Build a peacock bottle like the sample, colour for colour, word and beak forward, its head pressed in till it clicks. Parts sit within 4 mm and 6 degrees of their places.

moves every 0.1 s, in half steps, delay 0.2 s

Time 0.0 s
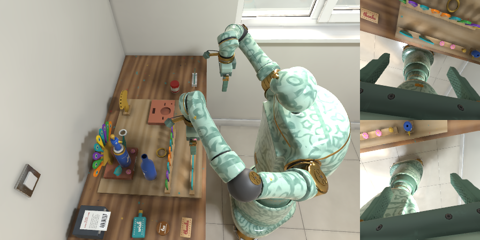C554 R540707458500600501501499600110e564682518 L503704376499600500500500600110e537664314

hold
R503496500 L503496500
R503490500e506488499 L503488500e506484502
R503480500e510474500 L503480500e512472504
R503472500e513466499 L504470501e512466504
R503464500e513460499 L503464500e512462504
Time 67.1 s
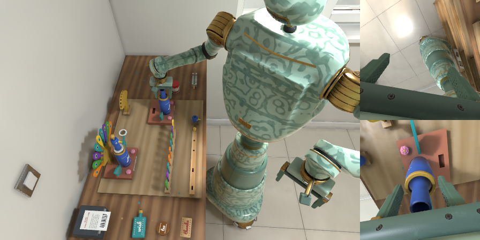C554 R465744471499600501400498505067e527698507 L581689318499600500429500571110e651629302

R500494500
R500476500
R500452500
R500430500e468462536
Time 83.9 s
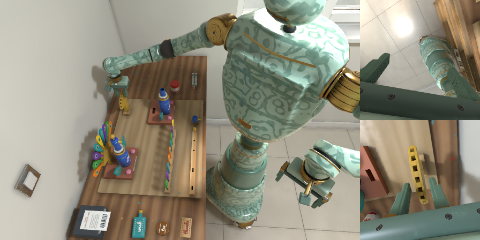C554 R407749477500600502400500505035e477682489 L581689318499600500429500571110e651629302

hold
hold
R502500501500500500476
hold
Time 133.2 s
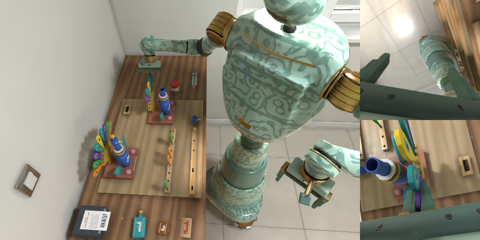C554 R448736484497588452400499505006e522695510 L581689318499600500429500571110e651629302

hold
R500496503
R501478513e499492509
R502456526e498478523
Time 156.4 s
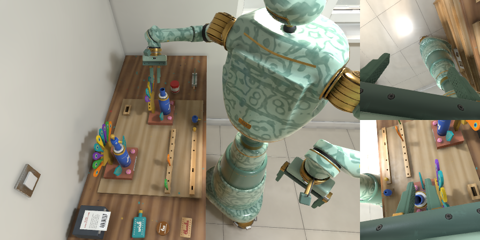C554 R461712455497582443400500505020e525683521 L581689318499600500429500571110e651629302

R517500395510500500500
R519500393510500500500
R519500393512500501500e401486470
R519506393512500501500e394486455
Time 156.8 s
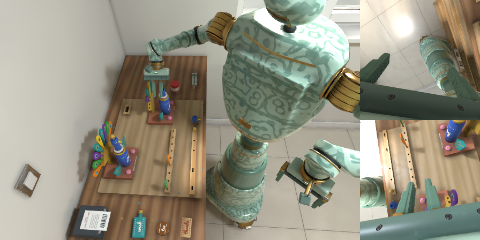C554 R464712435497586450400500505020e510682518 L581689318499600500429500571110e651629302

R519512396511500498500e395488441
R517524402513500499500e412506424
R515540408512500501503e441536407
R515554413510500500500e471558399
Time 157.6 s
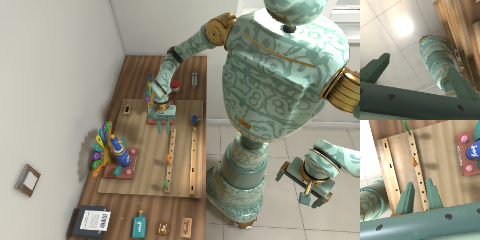C554 R472730396497595468400499506023e485693483 L581689318499600499429500571110e651629302

R513572433510500500500
R508560457
R504544483
R502522497
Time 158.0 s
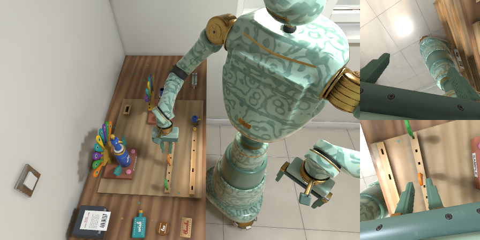C554 R474746383498597475400499506023e489701467 L581689317499600500429500571110e651629302

R500506500
hold
hold
hold
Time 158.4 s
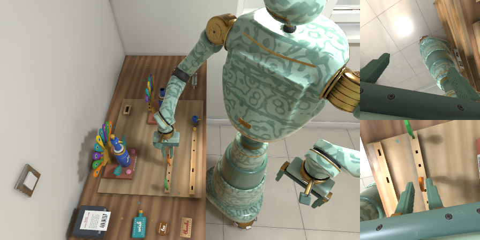C554 R474748383498597474400499506023e491702467 L581689318499600500429500571110e651629302

hold
R500516500
R500536500
R500554500502500501500
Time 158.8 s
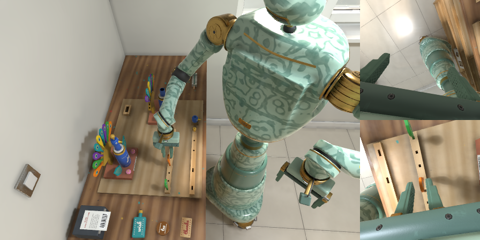C554 R474750382498597474400499506023e491702466 L581689318499600500429500571110e651629302

R500564500
R500560500
R502548501
R502528501
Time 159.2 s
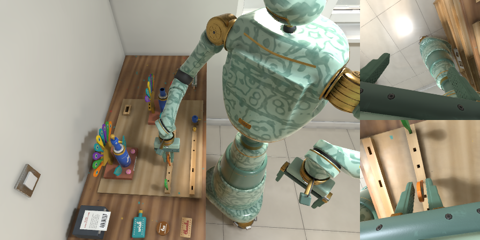C554 R474764382497597475400499505023e494704465 L581689317499600500429500571110e651629302

R500510500500500500484
R500502500
hold
hold
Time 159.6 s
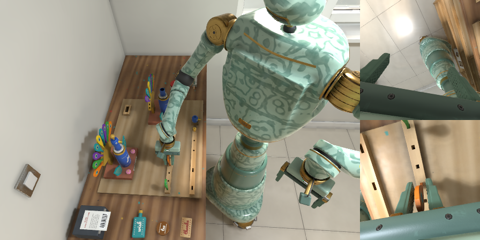C554 R474767382497597475400499506005e495705465 L581689318499600500429500571110e651629302

R500494500
R500472500500500500497
R498450506503500500500
R488444531518500498500
R475446560537500496507
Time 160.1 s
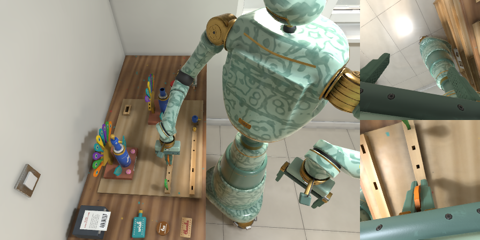C554 R474762382497597475400499506005e494704465 L581689317499600500429500571110e651629302

R463454584552500495500
R457460599562500495500
R455460606567498495500
R454456604567498495500e428430484
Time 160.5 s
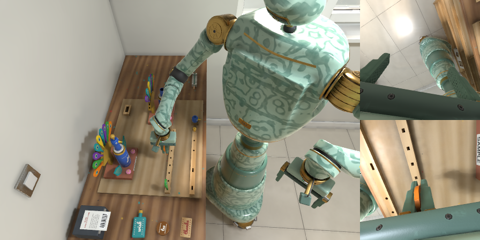C554 R468752397499600505400499506006e484697464 L581689318499600500429500571110e651629302

R452456603567500495500e417406483
R451456605564502496500e422398482
R448464598554502496500e443412484
R446478587541502497500e465436490
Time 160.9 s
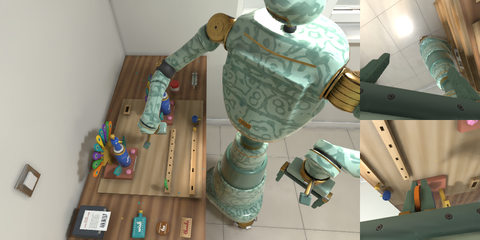C554 R458743419501586552400499504006e468679460 L581689318499600500429500571110e651629302

R452498572523502499500e483466503
R464514555e496492519
R480520542502500501500
R494518533
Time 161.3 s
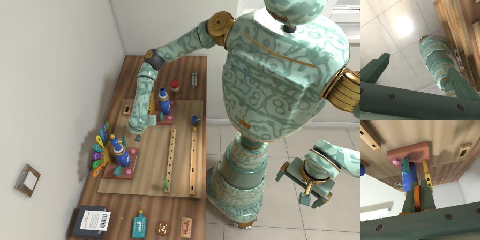C554 R446741438504570571400500505006e463671461 L581689318499600500429500571110e651629302

R499510519
R501502506
hold
hold
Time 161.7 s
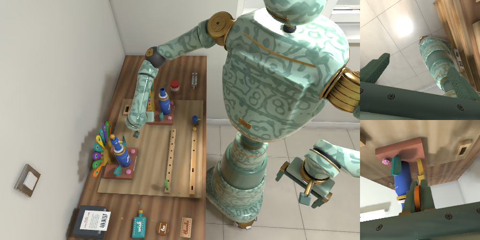C554 R446743443503570572400499505006e464672464 L581689318499600500429500571110e651629302

R501502506
R502506511
R502506511
R500506510
hold
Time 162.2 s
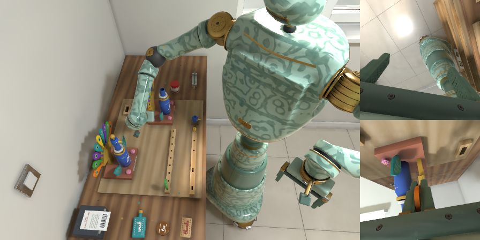C554 R446744444503570571400499505006e464672465 L581689318499600500429500571110e651629302

R502500504
hold
hold
R500504507
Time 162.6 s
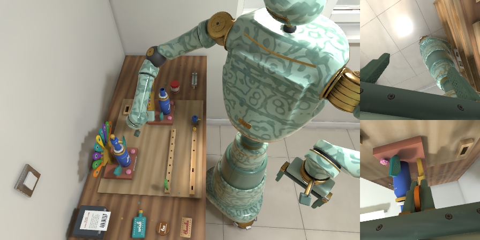C554 R446745445503570571400499505006e464672466 L581689318499600500429500571110e651629302

R500508514
R501510520
R502510521
R502506514
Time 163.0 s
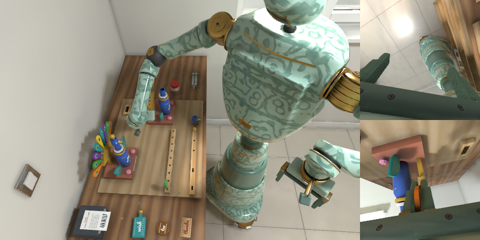C554 R446746448503570572400499505006e465673468 L581689317499600500429500571110e651629302

R502502504500500500514
hold
R500500500
hold
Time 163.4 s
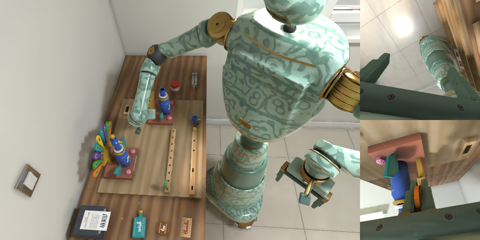C554 R446747449503570572400499505020e465673469 L581689318499600500429500571110e651629302

R500498497
R499486477
R497474456
R496462436
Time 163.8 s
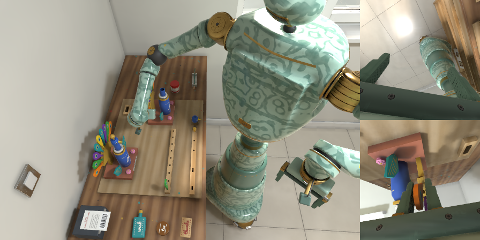C554 R446747449503570572400499505020e465673468 L581689318499600500429500571110e651629302

R497458420498500499500e483474437
R506468411490500500500
R517484407480500501500
R528498400472500502500
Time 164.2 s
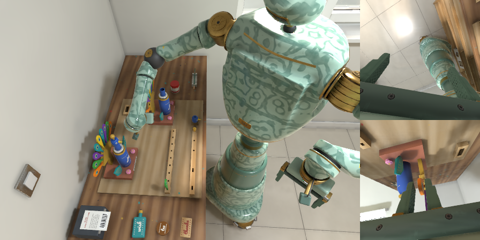C554 R445739433503571570400499505020e462669456 L581689317499600500429500571110e651629302

R535508398466500503503
R536510396463500504500
R537510394462500502500
R537508394462500502500
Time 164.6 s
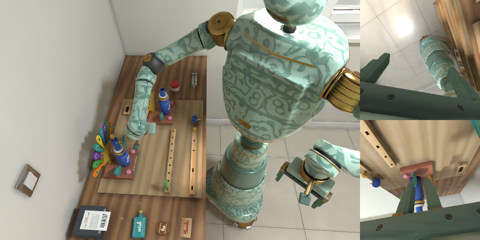C554 R453739408502587550400499505023e464671448 L581689318499600500429500571110e651629302

R537508394463500504500
R536508393463500504500
R536508393462500502500e526530470
R536508393462500502500
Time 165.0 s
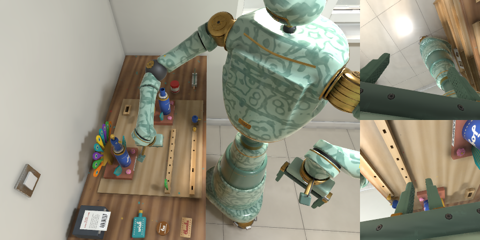C554 R461741384500597524400499506023e467675441 L581689318499600500429500571110e651629302

R536506393462500502500
R536508396463498504500
R531514407466500503500
R519526442477500501500
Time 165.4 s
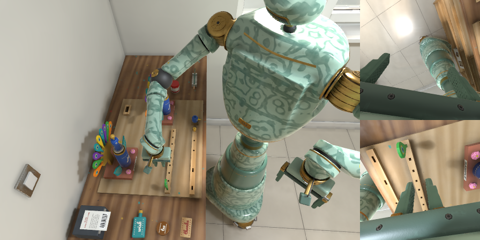C554 R469743361499600497400499505023e474681434 L581689318499600500429500571110e651629302

R507534480
R501524498
hold
hold
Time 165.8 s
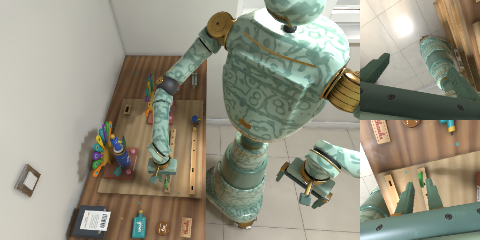C554 R472748353499599487400499505023e478684431 L581689317499600500429500571110e651629302

hold
R500518500
R500538500
R502554501
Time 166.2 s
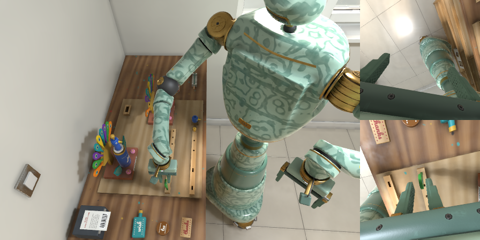C554 R472750353499599487400499505023e478685431 L581689317499600500429500571110e651629302

R500564503
R499560502
R500548500
R500528500
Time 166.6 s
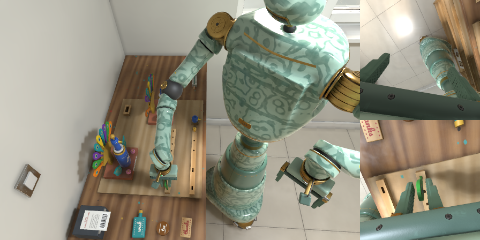C554 R472763353499599487400499505023e483688428 L581689317499600500429500571110e651629302

R500510500
R502502501
hold
hold
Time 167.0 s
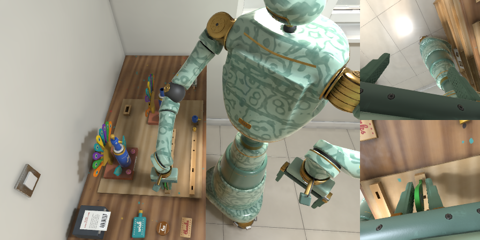C554 R472767353499599487400499505023e485689427 L581689317499600500429500571110e651629302

R500500500500500500484
hold
R500498500
hold
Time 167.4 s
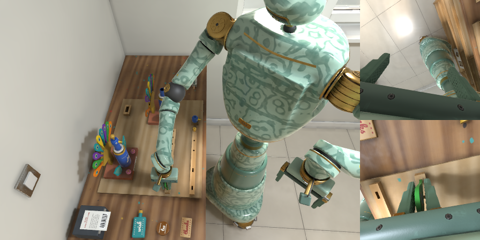C554 R472767353499599487400499505006e485689427 L581689317499600500429500571110e651629302

R500494500
R500472500500500500497
R498450506502500501500
R493442534507500500500
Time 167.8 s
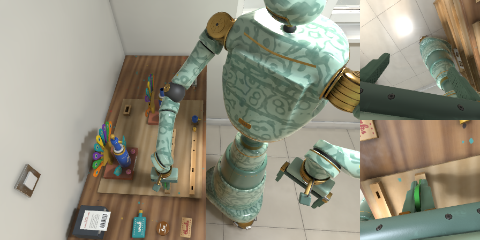C554 R472763353498599487400499505005e484689428 L581689317499600500429500571110e651629302

R488446562516500499507
R482454585524500497500
R479462600528500498500
R479466607529500496500
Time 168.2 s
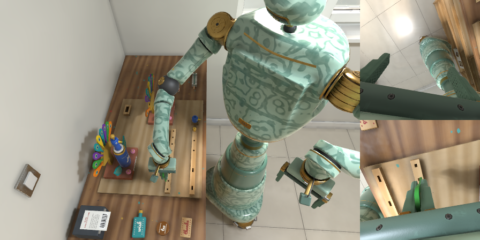C554 R469752367498600500400498505006e476685437 L581689318499600500429500571110e651629302

R478466609529500496500
R477466606529500496500
R477466606529502496500
R479466607529502496500
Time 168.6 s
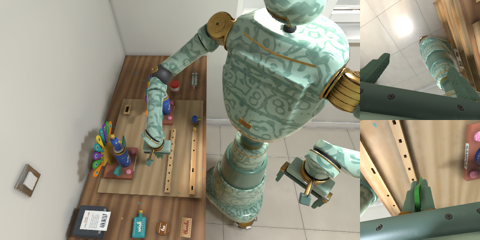C554 R464745388500598518400499505006e469680449 L581689318499600500429500571110e651629302

R479464607531500497500
R479464607531500497500
R477462606528500498500
R477462606528500498500
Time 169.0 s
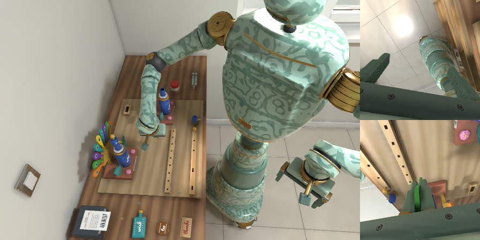C554 R459737411501592538400499505006e463671460 L581689318499600500429500571110e651629302

R477464606529502496500
R470472601527502497500
R465484592523500499500
R461506573514500498500
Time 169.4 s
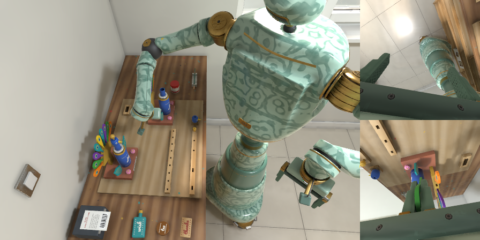C554 R452729436502582558400499505006e461662471 L581689318499600500429500571110e651629302

R463526552506500499500
R477532540
R492528529
R500516517
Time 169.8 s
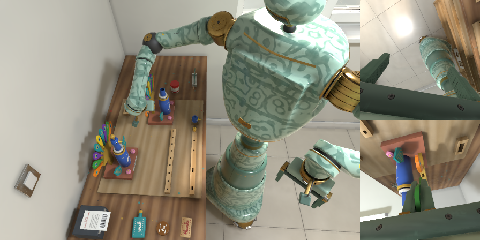C554 R446734446503579561400500505006e462663477 L581689318499600500429500571110e651629302

hold
hold
hold
R500502503
R501506506498500499500
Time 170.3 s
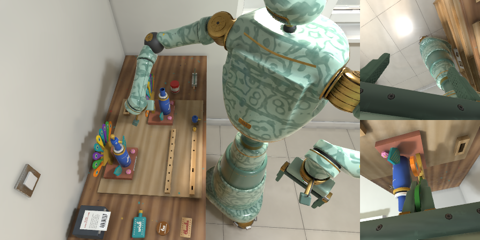C554 R446736448503579561400499505006e463663478 L581689317499600500429500571110e651629302

R501508508
R501508508
R501504506
hold
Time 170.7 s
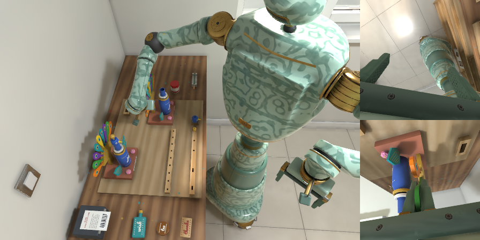C554 R446737450503579561400500505006e463664479 L581689318499600500429500571110e651629302

hold
hold
hold
R501506506
R501512513
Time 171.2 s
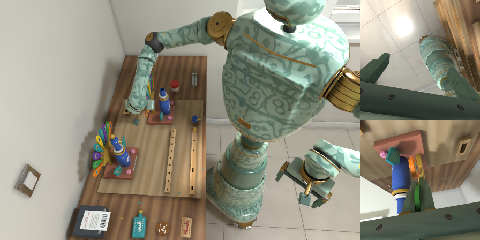C554 R446738450503579561400500505006e464664479 L581689318499600500429500571110e651629302

R502514518
R502514518
R502510511
R500502503500500500514
